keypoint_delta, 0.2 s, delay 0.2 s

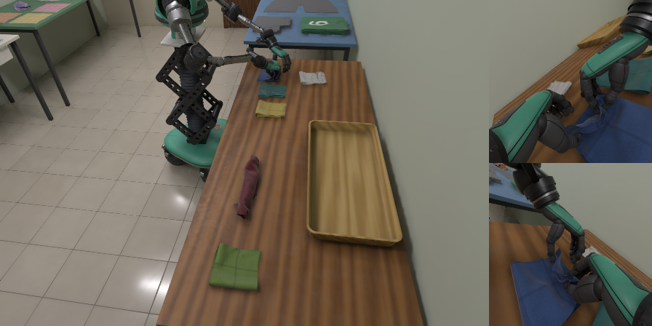R 134 879 1747, 12 95 28, 89 -23 39, 0, tips 16 45 123, 22 57 126, 4 53 125, -13 48 121, -28 50 109. L 179 873 1805, 2 95 -30, -74 22 64, 43, tips 15 -18 125, 21 -76 125, 4 -76 125, -13 -76 122, -28 -78 110. Base. Camera 1680, -2 66 75, 100 3 0

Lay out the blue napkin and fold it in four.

R500500500t501516493i498484494m500496498r500500500l500500500 L505499496490503509510497492t500510500i500491500m500491500r500491500l500491500 B500500500
